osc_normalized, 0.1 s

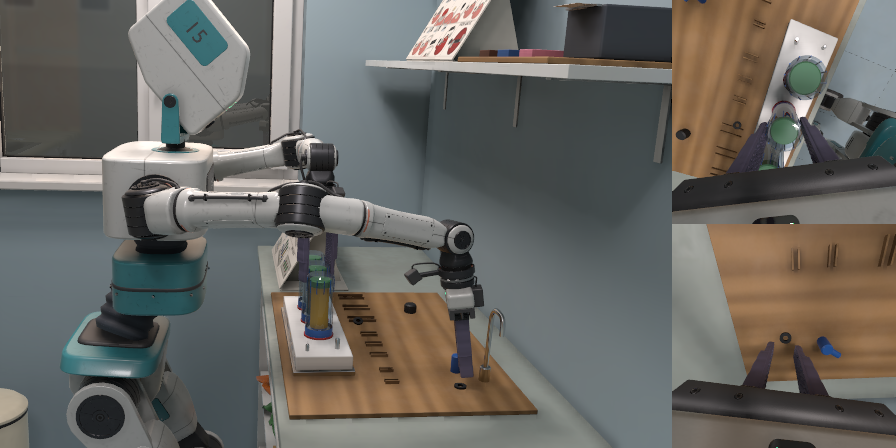R 659 -323 55, 17 -3 -99, 18 98 0, 36. L 383 -69 161, 0 0 -100, -87 -50 0, 58. Base. Camera 253 -1618 619, 11 97 -22, 99 -10 5

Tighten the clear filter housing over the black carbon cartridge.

[0.000, 0.000, 0.000, 0.000, 0.000, 0.000, 0.44, -0.003, -0.003, -0.001, 0.000, 0.000, -0.174, 0.19, 0.000, 0.000, 0.000]
